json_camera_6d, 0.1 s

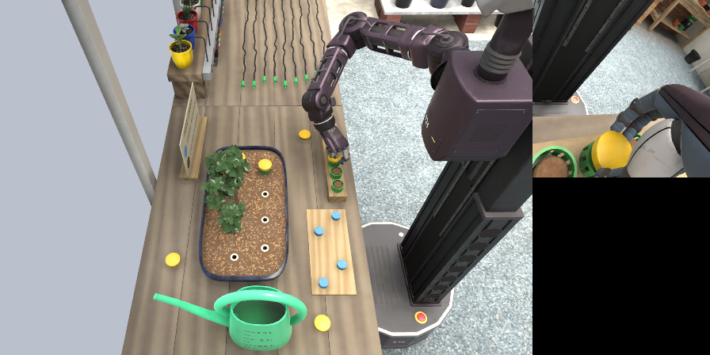R 222 -70 1277, 1 60 80, 71 57 -43, 35, tips 13 15 104, 20 61 106, 5 62 106, -9 36 47, -18 35 43. Base. Camera 1060, -1 -60 -80
{"arm": {"position": [0.222, -0.070, 1.277], "rotation": [0.709, -0.568, 0.418, 0.705, 0.565, -0.428], "gripper": 0.035, "thumb": [0.013, 0.015, 0.104], "index": [0.020, 0.061, 0.106], "middle": [0.005, 0.062, 0.106], "ring": [-0.009, 0.036, 0.047], "little": [-0.018, 0.035, 0.043]}, "base": [0.000, 0.000, 0.000]}

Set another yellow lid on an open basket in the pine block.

{"arm": {"position": [0.223, -0.066, 1.283], "rotation": [0.710, -0.567, 0.419, 0.705, 0.566, -0.427], "gripper": 0.020, "thumb": [0.013, 0.028, 0.102], "index": [0.020, 0.055, 0.105], "middle": [0.005, 0.056, 0.104], "ring": [-0.009, 0.036, 0.047], "little": [-0.018, 0.035, 0.043]}, "base": [0.000, 0.000, 0.000]}
